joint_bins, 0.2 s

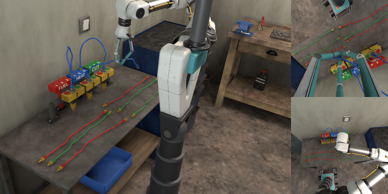R joints 119 66 -112 139 97 -84 41, 423 -245 296, 7 0 -100, 86 50 6, 0, tips 0 -4 200, 5 3 201, -4 4 201. Torso joints 445. Base. Camera -289 876 929, 38 -76 -53, -87 -49 8

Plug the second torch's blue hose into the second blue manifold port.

129 133 119 126 123 131 158 23 128 128 128 128 128 128 128 128 128 128 128 128 128
